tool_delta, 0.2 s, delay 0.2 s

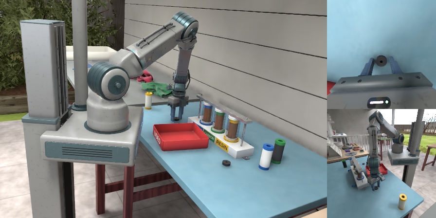R 110 541 1380, -1 100 0, 75 1 66, 45. Base. Camera 557, 3 34 94, 100 -7 0

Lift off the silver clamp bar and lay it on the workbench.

R494499430500500504508
